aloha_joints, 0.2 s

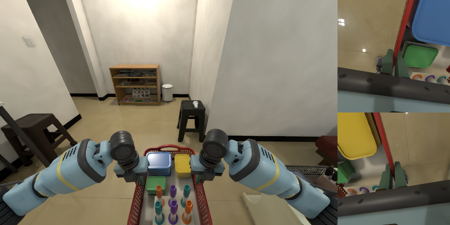R joints 95 30 -59 104 67 -102 63, 525 -125 242, 0 11 -99, -1 -99 -11, 7. L joints 98 32 -64 104 69 -97 64, 523 119 237, 1 -13 -99, 0 -99 13, 7. Torso joints 207. Base. Head 0 30. Camera 266 0 709, 87 0 -50, 0 -100 0
[1.711, 0.554, -1.117, 1.816, 1.212, -1.686, 1.119, 0.06, 1.656, 0.520, -1.023, 1.807, 1.164, -1.786, 1.096, 0.06, 0.207, 0.000, 0.000, 0.000, 0.001, 0.522]

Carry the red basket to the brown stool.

[1.720, 0.545, -1.127, 1.814, 1.208, -1.706, 1.130, 0.00, 1.663, 0.515, -1.030, 1.807, 1.156, -1.802, 1.114, 0.00, 0.207, -0.003, 0.020, 0.109, 0.001, 0.525]
